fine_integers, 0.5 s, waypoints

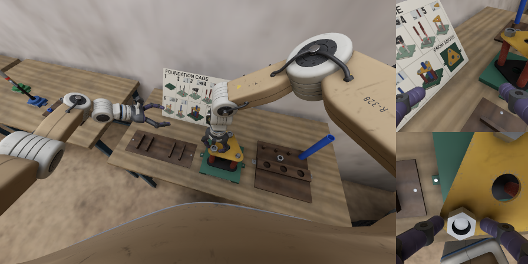R 376 -105 175, 0 0 -100, -49 -87 0, 40, tips 0 -28 146, 0 28 146. L 522 109 252, 25 -83 -50, -96 -28 0, 83, tips 0 50 146, 0 -50 146. Base. Head -5 57. Camera 87 -5 774, 54 -5 -84, -9 -100 0
37617,-10465,17455,30374,-7919,-7,3955,0,-2820,14613,0,2794,14643,52184,10935,25184,18437,-13741,10627,8292,0,4999,14599,0,-4953,14615,0,0,0,-880,9963

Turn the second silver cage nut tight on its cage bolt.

37616,-10400,17455,30697,6893,7,2977,0,-2320,14613,0,2294,14643,52173,10962,25193,18439,-13743,10621,8287,0,5007,14598,0,-4970,14616,-2,8,4,-888,9945
